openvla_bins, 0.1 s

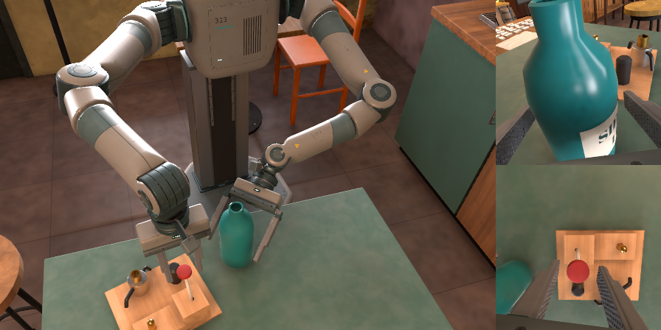R -135 220 915, 2 70 71, -92 29 -26, 54. L -37 205 1105, -43 87 -25, -88 -34 33, 128. Camera 998, 1 -70 -71

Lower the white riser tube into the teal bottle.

128 128 128 128 128 128 56 127 128 128 128 128 128 175
